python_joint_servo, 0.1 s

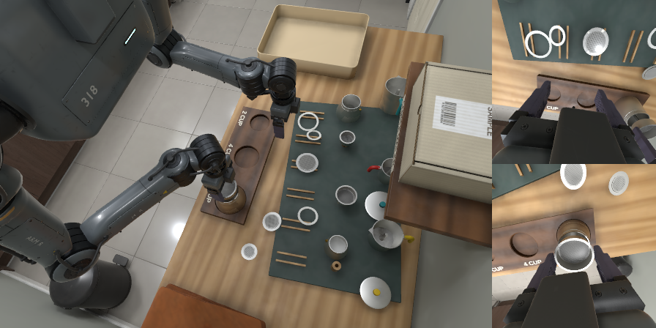R joints -7 15 -62 108 15 -91 47, 195 0 143, 0 -1 -100, 1 -100 1, 74. L joints -21 4 -7 115 21 -94 -12, 307 247 168, 0 0 -100, 1 -100 0, 87. Torso joints 717. Base. Camera 474 -265 970, -26 38 -89, 93 34 -13
right.servo_j([-0.128, 0.265, -1.076, 1.883, 0.260, -1.596, 0.829])
right.gripper.move(0.074)
left.servo_j([-0.365, 0.074, -0.116, 2.011, 0.360, -1.640, -0.216])
left.gripper.move(0.087)
torso.move(0.717)
base.move(0.000, 0.000, 0.000)

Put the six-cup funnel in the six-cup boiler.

right.servo_j([-0.135, 0.262, -1.071, 1.863, 0.259, -1.577, 0.825])
right.gripper.move(0.071)
